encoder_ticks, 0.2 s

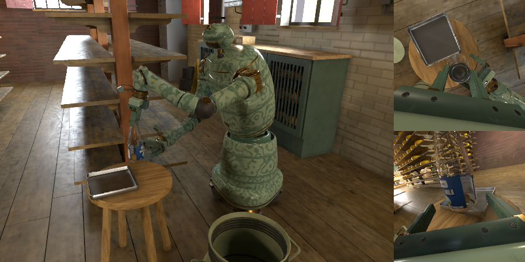R joints 46 -12 -38 65 -128 -5 -47, 694 145 601, 81 59 0, 59 -81 -1, 110. L joints 101 26 -53 79 109 -125 -126, 724 165 765, 22 -13 -97, -54 -84 -1, 42. Torso joints 48. Camera 914 1378 1180, -35 -87 -36, -93 37 0
2575,1907,1618,2784,597,1988,1512,110,3194,2340,1446,2951,3283,621,613,42,48

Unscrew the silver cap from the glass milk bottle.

2574,1906,1619,2785,597,1989,1511,110,3186,2352,1441,3014,3331,604,600,32,48
